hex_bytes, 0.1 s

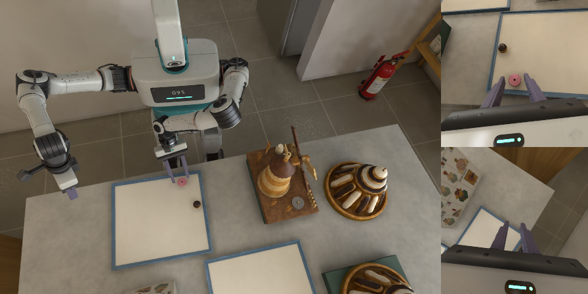R -475 890 283, -21 97 -15, -58 0 81, 32. L -157 1152 431, 21 82 -54, -93 0 -36, 53. Base. Camera 1204, 1 89 45, 100 -2 0

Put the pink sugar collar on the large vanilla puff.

800800800800800800C06800800800800800800959800800800
